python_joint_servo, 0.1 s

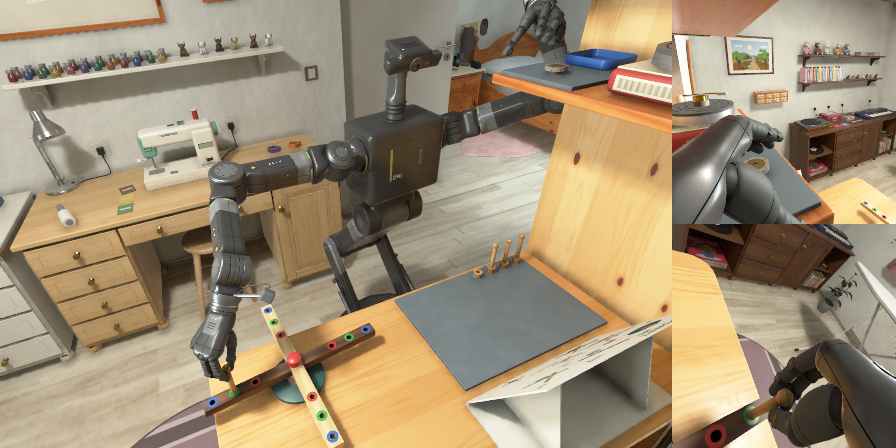R joints 56 97 -65 84 64 -50 56, 379 -714 140, 5 -1 -100, 59 -81 4, 5, tips 15 35 124, 25 59 126, 6 50 125, -10 43 56, -22 41 51. L joints 118 43 -35 100 98 -85 66, 332 113 680, 14 -74 -65, -88 21 -43, 96, tips 15 12 123, 21 -106 124, 4 -106 125, -13 -107 122, -28 -104 102. Torso joints 289. Base. Camera 968 -710 848, -75 37 -55, 48 88 -7
right.servo_j([0.969, 1.695, -1.135, 1.469, 1.122, -0.880, 0.977])
right.gripper.move(0.005)
right.move_thumb(0.015, 0.035, 0.124)
right.move_index(0.025, 0.059, 0.126)
right.move_middle(0.006, 0.050, 0.125)
right.move_ring(-0.010, 0.043, 0.056)
right.move_little(-0.022, 0.041, 0.051)
left.servo_j([2.061, 0.753, -0.615, 1.738, 1.708, -1.481, 1.154])
left.gripper.move(0.096)
left.move_thumb(0.015, 0.012, 0.123)
left.move_index(0.021, -0.106, 0.124)
left.move_middle(0.004, -0.106, 0.125)
left.move_ring(-0.013, -0.107, 0.122)
left.move_little(-0.028, -0.104, 0.102)
torso.move(0.289)
base.move(0.000, 0.000, 0.000)

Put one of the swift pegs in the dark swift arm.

right.gripper.move(0.014)
right.move_thumb(0.015, 0.029, 0.124)
right.move_index(0.025, 0.064, 0.125)
right.move_middle(0.006, 0.059, 0.125)
right.move_ring(-0.010, 0.042, 0.058)
right.move_little(-0.021, 0.041, 0.052)
